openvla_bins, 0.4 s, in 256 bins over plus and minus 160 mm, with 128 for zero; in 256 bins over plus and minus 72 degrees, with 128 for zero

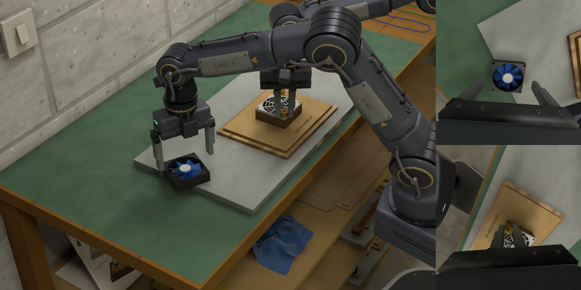R 152 -78 1626, 4 80 59, -100 2 3, 18. L -69 24 1515, 4 81 59, 90 -29 34, 104. Base. Camera 986, -4 -81 -59

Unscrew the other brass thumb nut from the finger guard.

128 128 128 125 59 78 0 128 128 128 128 128 128 241 128 128 128
